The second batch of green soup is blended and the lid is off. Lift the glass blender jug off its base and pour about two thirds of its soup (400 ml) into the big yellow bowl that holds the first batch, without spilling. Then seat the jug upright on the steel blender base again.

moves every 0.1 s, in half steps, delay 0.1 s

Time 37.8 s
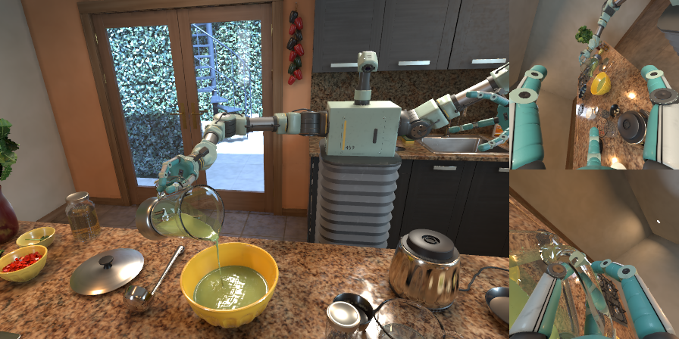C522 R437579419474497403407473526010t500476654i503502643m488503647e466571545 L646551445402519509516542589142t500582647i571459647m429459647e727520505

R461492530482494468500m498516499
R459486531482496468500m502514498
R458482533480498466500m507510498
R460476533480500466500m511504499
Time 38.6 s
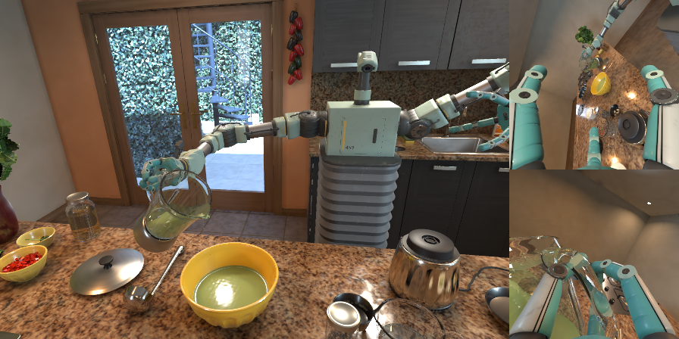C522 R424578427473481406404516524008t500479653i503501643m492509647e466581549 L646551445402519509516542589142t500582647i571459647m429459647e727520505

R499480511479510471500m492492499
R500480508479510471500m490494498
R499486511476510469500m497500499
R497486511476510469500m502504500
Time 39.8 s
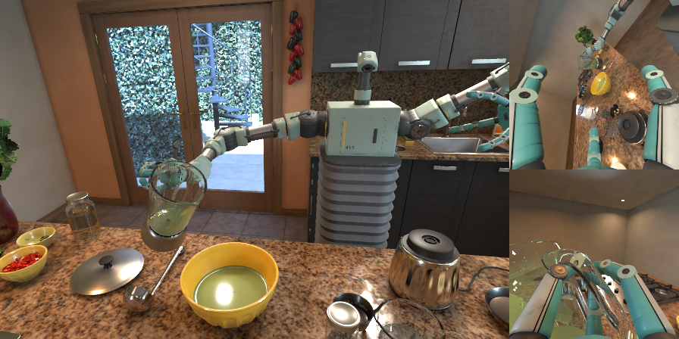C522 R423578429460469414413543525008t500481653i502502643m488507647e466585548 L646551445402519509516542589142t500582647i571459647m429459647e727520505

hold
hold
R500480506493502483500
R498476507485502471500
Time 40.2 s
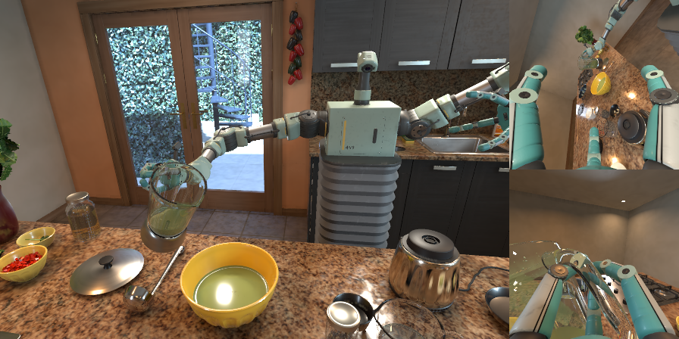C522 R422578429460468414414544524007t500481653i502502643m488507647e466585548 L646551445402519509516542589142t500582647i571459647m429459647e727520505

R496474507478502463500m500499499
R498480507476500461500
R497480505477500463500m499498499 L506498505
R499486504476498461500m497498500
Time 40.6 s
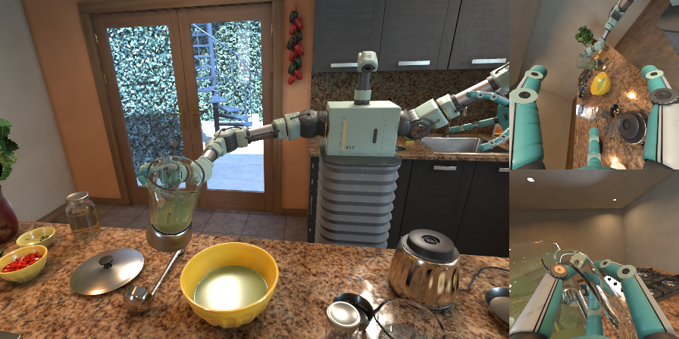C522 R421576430453466418423562518007t500481653i503501643m490508646e467586547 L646551445402519509516542589142t500582647i571459647m429459647e727520505

R501490504475500459500m495497501
R508492500477498459500m492496502
R539484476484496467500
R573472449489492476500
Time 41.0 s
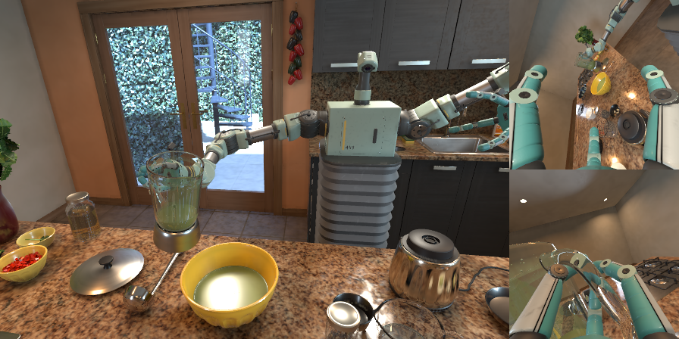C522 R422576429448465422436576509007t500481653i503501643m491508647e467588545 L646551445402519509516542589142t500582647i571459647m429459647e727520505

R600464429493490483500m497499500
R610460421494490485500m496498500
R615460424495490485500m494497500
R617460432495490483500m490495500
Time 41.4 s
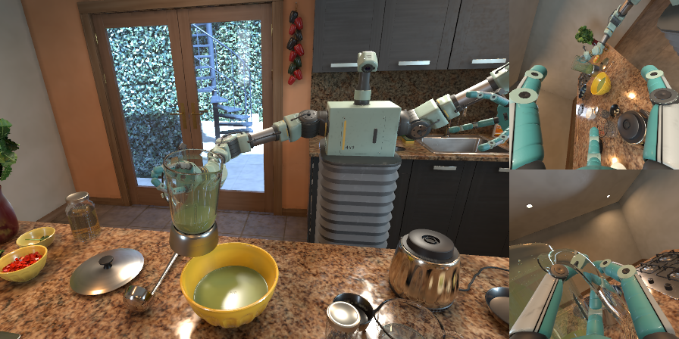C522 R439573416451465420438579503006t500481653i503501643m492509646e470591535 L646551445402519509516542589142t500582647i571459647m429459647e727520505

R619462438495488483500m487493500e527506429
R620464441495488485500m484491500e529502429
R623466445495488485500m482492501
R626468448497488482500
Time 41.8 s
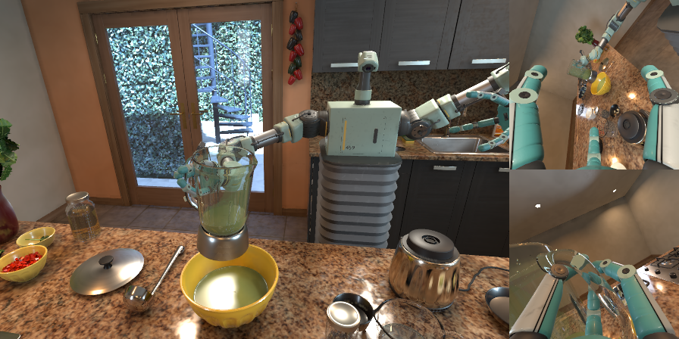C522 R459569405456465417441581498007t500482653i502501643m487503645e474592525 L646551445402519509516542589142t500582647i571459647m429459647e727519505

R629468451497488482500
R631468455497488482500
R632468461497488482500
R634470467497488482500
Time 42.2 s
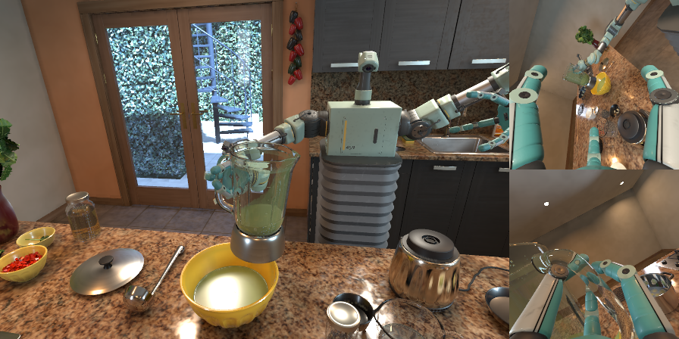C522 R480566397460466415444583493009t500482653i502502643m484503646e480594514 L646551445402519509516542589142t500582647i571459647m429459647e727519505

R636472472497488482500
R636474479497488482500
R637476484497488482500
R636476489497488482500
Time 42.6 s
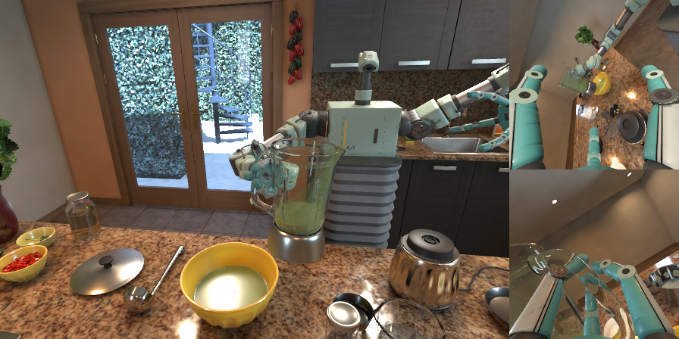C522 R503564392465466413448585488009t500482653i502502643m483502646e489597504 L647551445402519509516542589142t500582647i571459647m429459647e727519505

R638478493497488482500
R637480497497488482500e566512441
R637484503497488482500m510507501e567512445
R636484510499488482500m514510501e570516448
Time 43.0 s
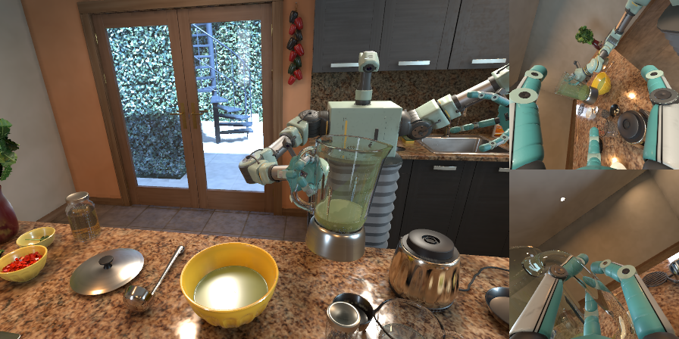C522 R526563390470466411452586483009t500481653i502502643m484505647e498599494 L647551445402519509516542589142t500582647i571459647m429459647e727519505

R634484517499488482500m516509500e573520451
R633488519499488484500m509502499e577528456
R635490527497486484500m492489501e580528460
R634492531497488484500m483491502e583532463
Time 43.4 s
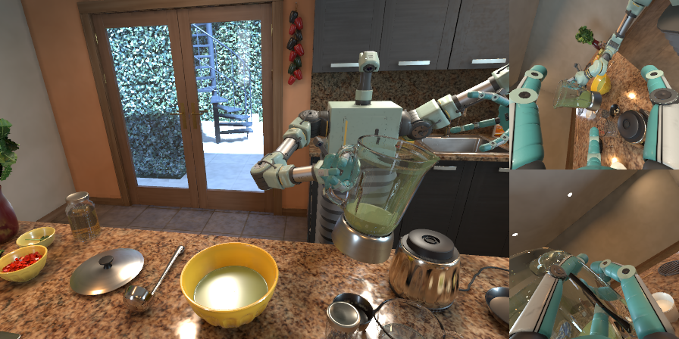C522 R549563392475466409456587479010t500481653i502501643m505517644e510603487 L647551445402519509516542589142t500582647i571459647m429459647e727519505

R632492538497488484500e584532467
R629496541497488484500e585532471
R613500542497488484500m488494502e577534479
R595502541497490484500m482492503e569532486
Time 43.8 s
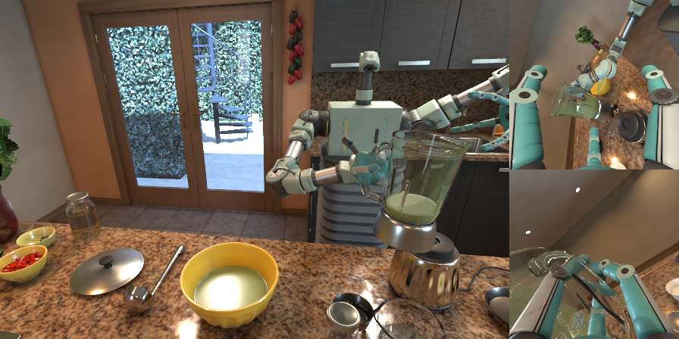C522 R572564398481465408460588474004t500483652i502499642m498512645e523608482 L648551445402519509516542589142t500582647i571459647m429459647e727519505

R580508539499492484500m479494503e562534492
R576510538500492485500m479494503e561534494
R575510540500492485500m479493502e562534496
R572508539500492485500m478494502e560534499
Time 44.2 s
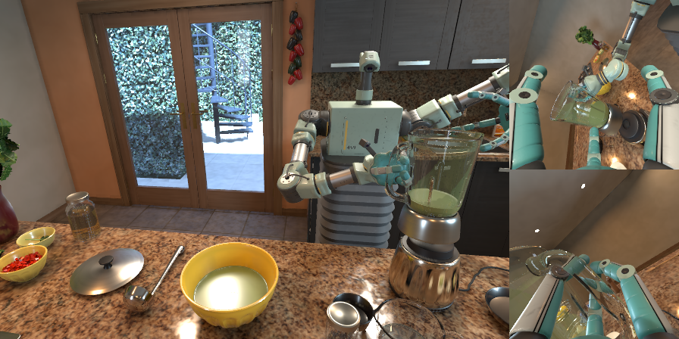C522 R586567404485464408463588471005t500483652i502501642m489507646e532613481 L647551445402519509516542589142t500582647i571459647m429459647e727519505

R550502529m479494502e546522499
R525496515502498485500e529514500
Re515506500
hold
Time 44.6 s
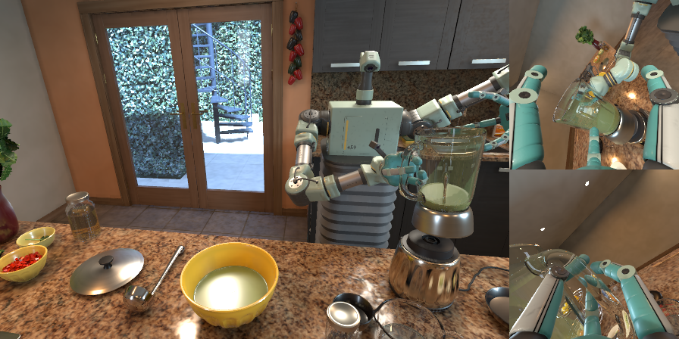C522 R593569407487463408465589469009t500483652i502501642m482504647e537615481 L648551445402519509516542589142t500582647i571459647m429459647e727519505

hold
R497488503
R500494506507504488500
R498504509512508490500
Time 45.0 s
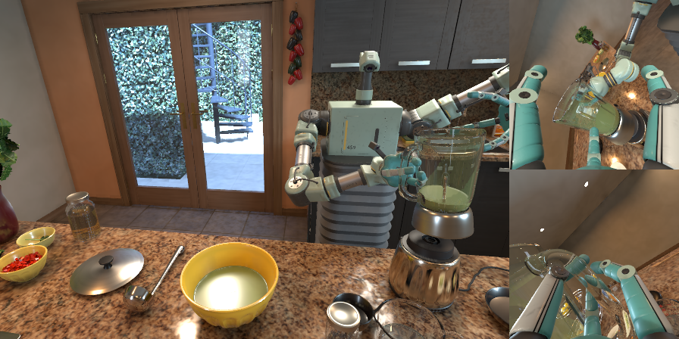C522 R592569407487463408465589470009t500483652i502501642m482504648e537615481 L647551445402519509516542589142t500582647i571459647m429459647e727519505

R495516510517512493500
R491522511519516494500
R490524509517516495500
R492524509517516493500
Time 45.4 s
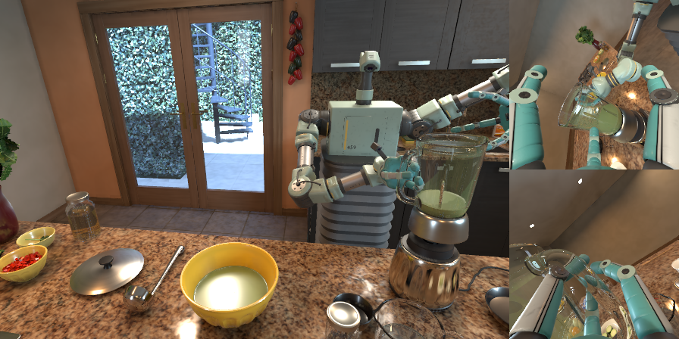C522 R591574408481470407460589480009t500483652i502501642m482505648e541618482 L647551445402519509516542589142t500582647i571459647m429459647e727519505

R494524508512512492500
R496524507
R498524507
R497520505
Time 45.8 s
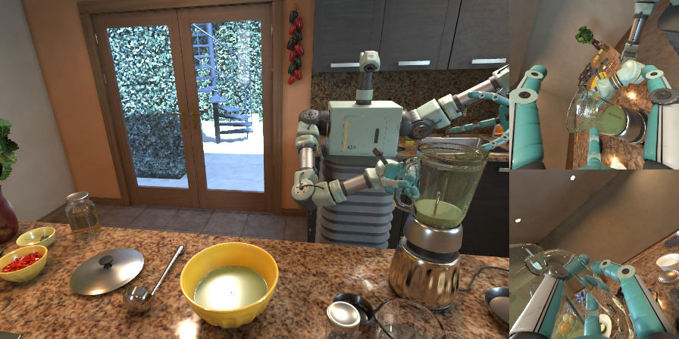C522 R591580409476473407456589486009t500483652i502501642m482505648e543622484 L647551445402519509516542589142t500582647i571459647m429459647e727519505

R497520503
R497518503
R497512503501498489500
R496506501500494492500
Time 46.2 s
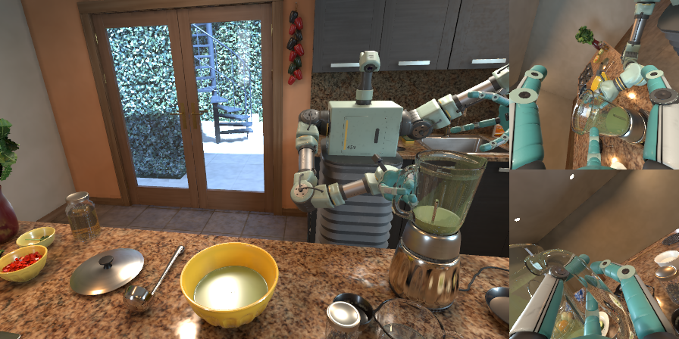C522 R591585409476473407456589485009t500483652i502501642m482505648e542624485 L647551445402519509516542589142t500582647i571459647m429459647e727519505

R496502499497488497500
R493498496496484499500
R492498494493480504500
R489500493492478507500m514505498
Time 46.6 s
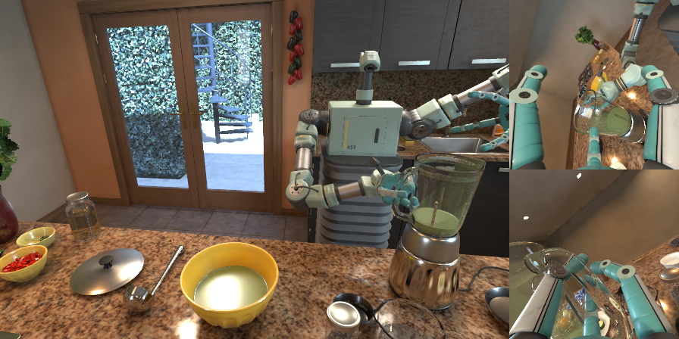C522 R591585408485469406454586478014t500480653i502501642m477503648e535622486 L647551445402519509516542589142t500582647i571459647m429459647e727519505

R490500495493482506500m518506497
R491502497497488503500m516505497
R494510500496496514500
Rm502499499
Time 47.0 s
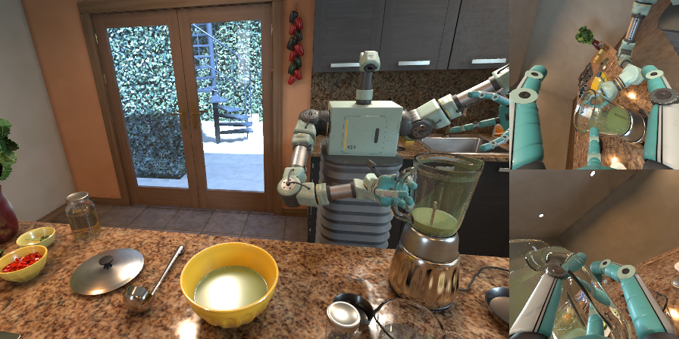C522 R591585407494464407452583470009t500477654i502501643m492510646e529619486 L647551445402519509516542589142t500582647i571459647m429459647e727519505

hold
hold
R497504503
hold
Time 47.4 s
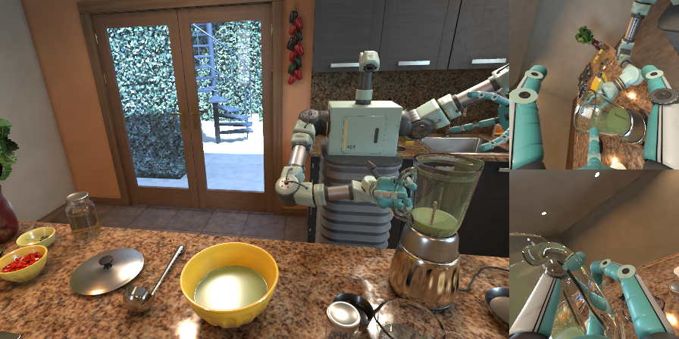C522 R590586407495463407449581470010t500476654i502501643m492510646e528618486 L647551445402519509516542589142t500582647i571459647m429459647e727519505

hold
R497498503
Rt500494500i512507504m499498500
Rt500491499i509506501m497497500
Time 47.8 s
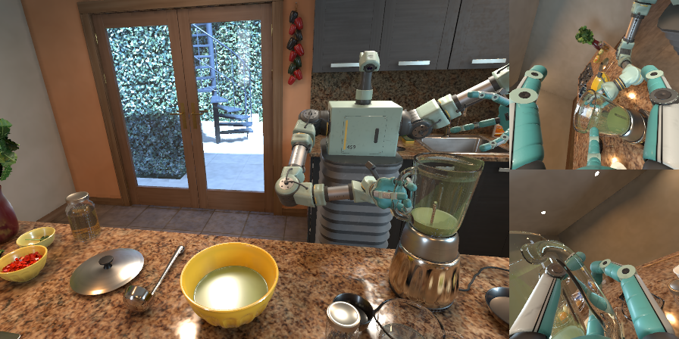C522 R590586407496463407449581470013t500474654i505502644m492509646e527618486 L647551445402519509516542589142t500582647i571459647m429459647e727519505

R499496502t500490498i513508504
Rt500494498i515509504m497499501
Rt500501499i516509504
Rt500506500i515509502
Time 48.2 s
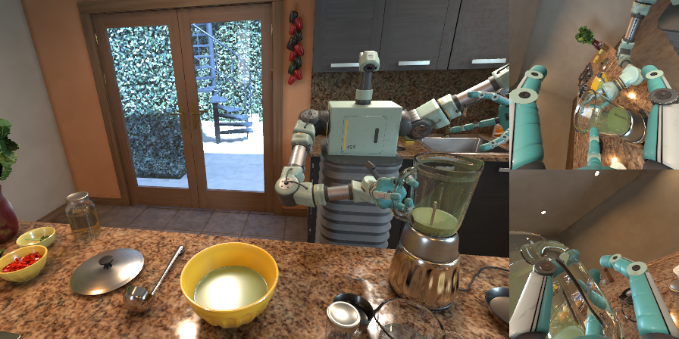C522 R590586407496463407449581470032t500466652i522513648m489507647e528618486 L647551445402519509516542589142t500582647i571459647m429459647e727519505

Rt500511500i514508501
Rt500513498i514508500
Rt500512496i514508499
Rt500509496i514508498
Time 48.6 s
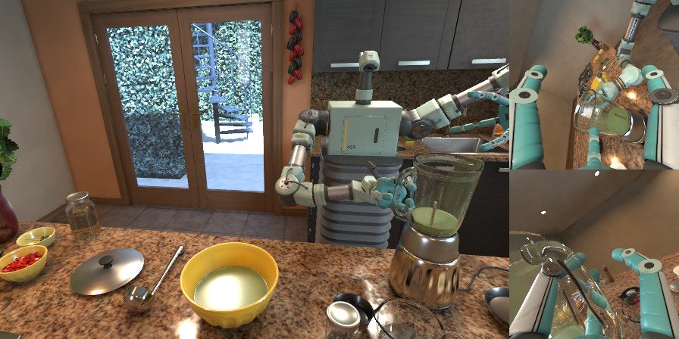C522 R590586407496463407449581470036t500480650i539522649m488507647e528618486 L647551445402519509516542589142t500582647i571459647m429459647e727519505

Ri513508498
Rt500505497
Rt500505497i505503499
hold
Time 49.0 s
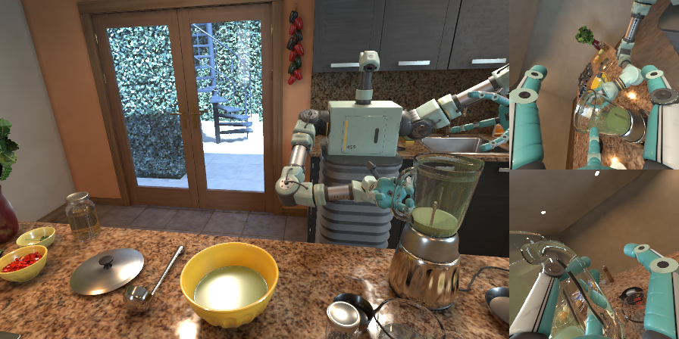C522 R591586407496463407449581471041t500487646i551530647m488507647e528618486 L647551445402519509516542589142t500582647i571459647m429459647e727519505

Rt500501500
Rt500497502
Rt500494504
R495498506t500493504
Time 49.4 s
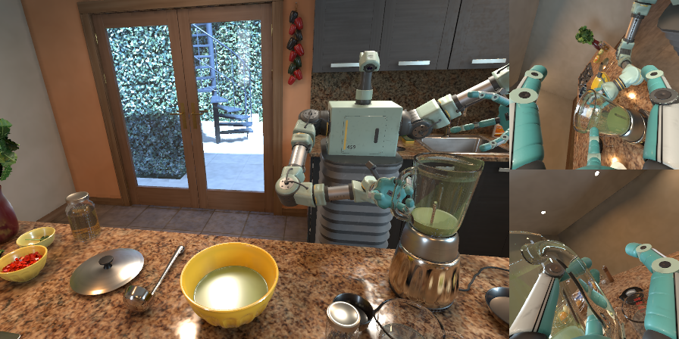C522 R591586407495463407449581471042t500485648i552530647m488507647e528618486 L647551445402519509516542589142t500582647i571459647m429459647e727519505

Rt500494503
Rt500497501
Rt500502498
R497496503t500507495
